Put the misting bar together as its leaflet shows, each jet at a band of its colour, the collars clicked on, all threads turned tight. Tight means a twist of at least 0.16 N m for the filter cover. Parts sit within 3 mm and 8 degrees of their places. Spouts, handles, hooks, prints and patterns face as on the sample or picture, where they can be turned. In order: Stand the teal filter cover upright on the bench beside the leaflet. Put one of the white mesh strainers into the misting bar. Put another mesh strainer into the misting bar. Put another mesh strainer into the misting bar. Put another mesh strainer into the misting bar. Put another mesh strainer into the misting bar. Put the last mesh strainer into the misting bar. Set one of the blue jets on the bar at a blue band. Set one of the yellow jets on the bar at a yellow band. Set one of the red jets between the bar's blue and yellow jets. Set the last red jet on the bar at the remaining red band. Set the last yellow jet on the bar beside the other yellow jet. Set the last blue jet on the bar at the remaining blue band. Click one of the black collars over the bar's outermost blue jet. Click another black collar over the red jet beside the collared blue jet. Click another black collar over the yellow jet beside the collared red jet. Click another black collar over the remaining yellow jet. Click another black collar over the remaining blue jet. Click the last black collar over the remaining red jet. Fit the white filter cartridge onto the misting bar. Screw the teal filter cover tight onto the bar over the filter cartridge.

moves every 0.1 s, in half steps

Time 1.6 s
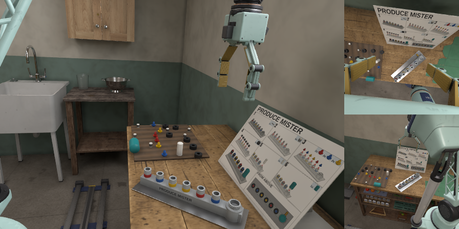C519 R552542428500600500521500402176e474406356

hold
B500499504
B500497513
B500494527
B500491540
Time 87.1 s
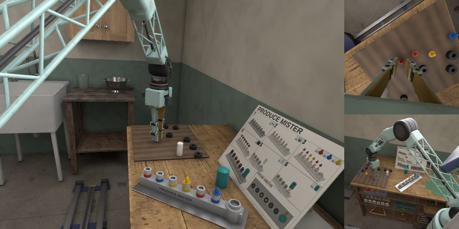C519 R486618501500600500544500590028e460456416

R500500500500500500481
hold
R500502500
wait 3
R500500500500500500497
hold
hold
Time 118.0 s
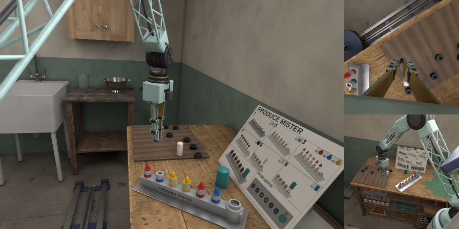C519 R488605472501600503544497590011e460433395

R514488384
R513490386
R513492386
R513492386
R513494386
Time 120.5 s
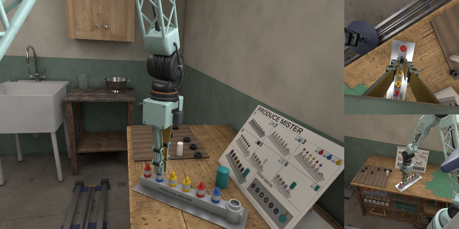C519 R495606413500600500544500590015e468416367

hold
hold
hold
R500488500
R499476502
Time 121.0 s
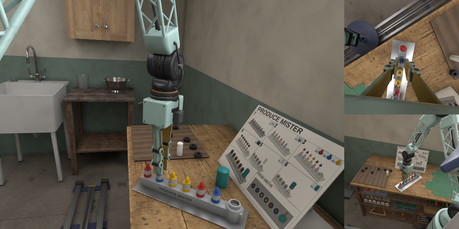C519 R495604413500600500544500590023e467415367

R505462509
R515456520500500500528
R531456542
R546466565
R557488579
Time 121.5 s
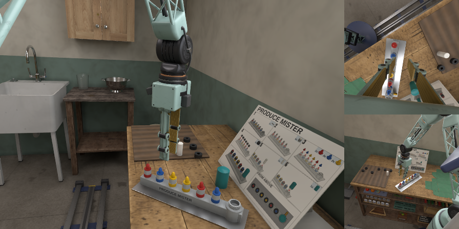C519 R502594423500600500544500590051e466413364

R561504585
R563516586
R561524585
R559530584
R557536583
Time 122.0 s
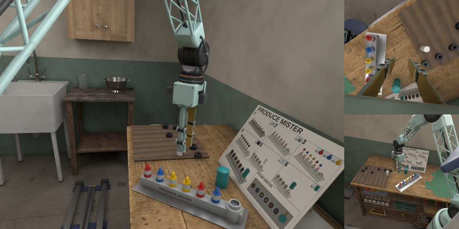C519 R518599445499600498544502590051e476426378

R558542582
R559544580
R554544573
R548542566
R538536554
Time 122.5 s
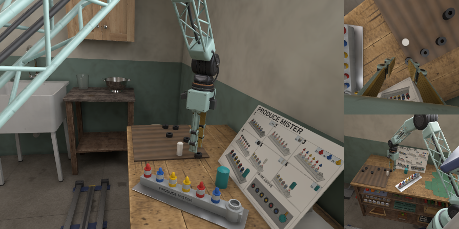C519 R531609465499600498544502590051e486443392

R530532544
R520522528
R512516517
R505506507
hold
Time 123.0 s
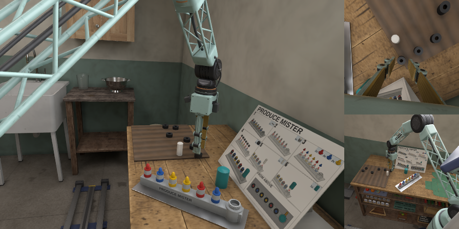C519 R535613470500600499544501590051e489449397

hold
hold
R500510500
R501518498
R501526498
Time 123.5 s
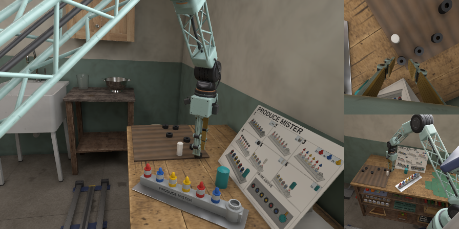C519 R535616470500600500544500590051e489450397

R501526498
R500520500
R500512500
hold
hold
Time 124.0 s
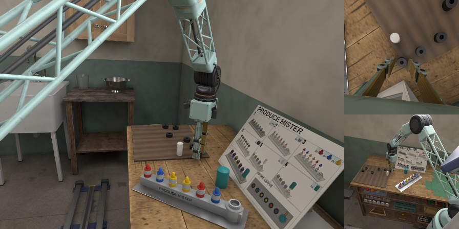C519 R535620470500600500544500590051e490452399

hold
R500500500500500500476
R500502500
hold
hold
hold
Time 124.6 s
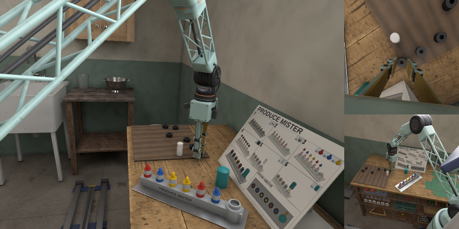C519 R535620470500600500544500590034e490452399

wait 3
R499494497
R500486491
R501478470
R502472445
R503466421
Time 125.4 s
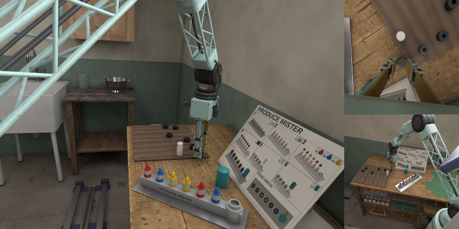C519 R535616464501600500544499590034e490447394

R503462406
R505464398
R505466398
R503466397
R503468397
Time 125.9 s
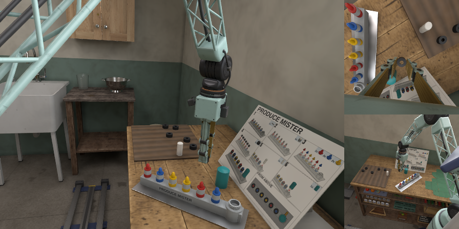C519 R537607438501600502544498590034e489432376

R504470395
R506472396
R504474395
R504476395
R504482400
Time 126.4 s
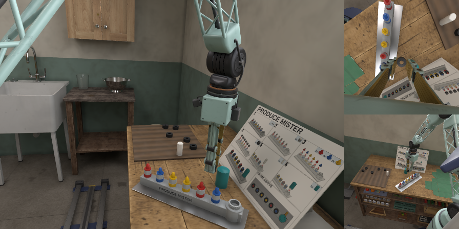C519 R538599410501600502544498590034e489420358

R505488407
R504496424
R503502439
R501506461
R502508477
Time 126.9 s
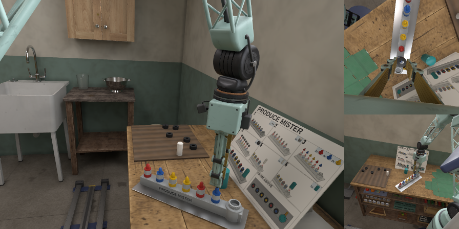C519 R539598391500600501544499590034e489415348

hold
R501502498
hold
hold
R498508499
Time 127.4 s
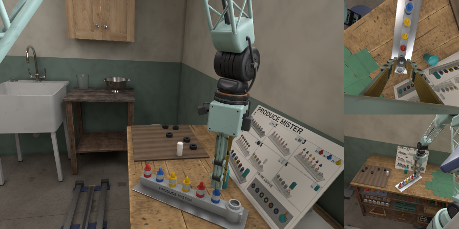C519 R540599390500600500544500590034e490416348

R498518499
R500530500
R500534500
R500536500
R500534500501500498500
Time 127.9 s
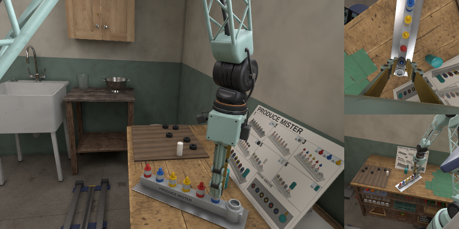C519 R539606390500600500544500590034e494420352

R500528500
R500520500
R500516500
hold
hold
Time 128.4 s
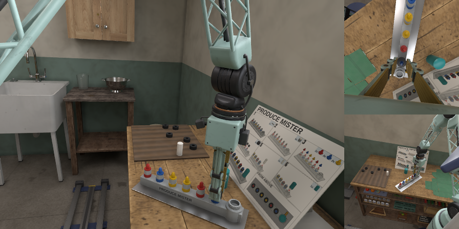C519 R539609390501600500544500590034e496421353

R500506500
R500498500
R500496500
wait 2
R500498500500500500510
R500500500
hold
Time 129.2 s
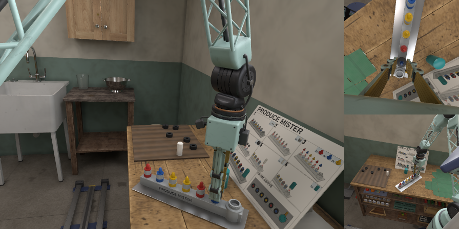C519 R539609390501600500544500590038e495421353

hold
hold
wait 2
R500488500
R499472502
R499452511
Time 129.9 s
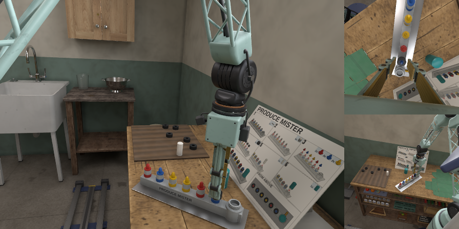C519 R539605390501600500544499590045e494419352

R499444524500500500505
R496452554
R494468586
R493486606
R492498612
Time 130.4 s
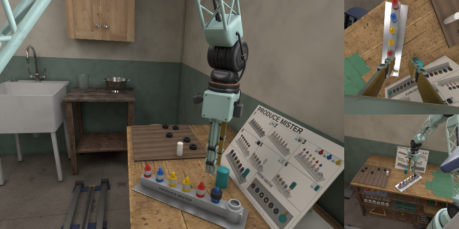C519 R538595409501600499544500590050e487418356

R492508612
R492514612
R490518611
R490520611
R491524609
